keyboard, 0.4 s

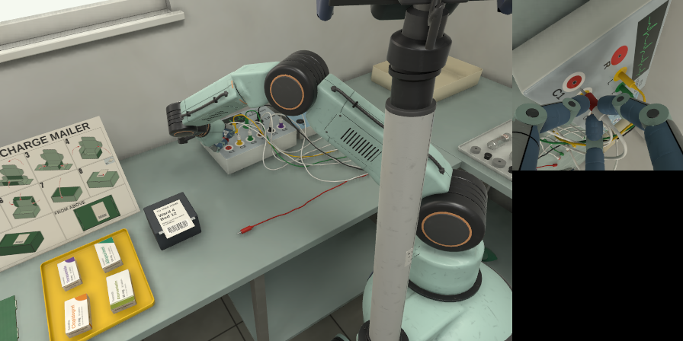R -137 659 937, 32 68 66, 24 -73 64, 11, tips 0 -18 147, 11 2 145, -11 2 145. Base. Camera 785, -4 65 76, 100 6 0

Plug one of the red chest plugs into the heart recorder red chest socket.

> d1 f6 i1 x11
